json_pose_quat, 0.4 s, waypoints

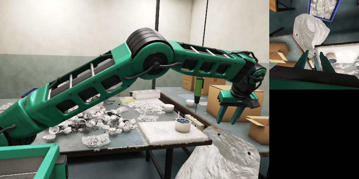R 387 -885 915, 47 -16 -87, 32 95 0, 50. Camera -236 -325 1197, 96 -20 -20, -20 -98 3
{"arm": {"position": [0.387, -0.885, 0.915], "rotation": [0.253, 0.154, 0.954, -0.043], "gripper": 0.050}}

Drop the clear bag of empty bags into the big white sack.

{"arm": {"position": [0.385, -0.869, 0.930], "rotation": [0.253, 0.153, 0.954, -0.040]}}
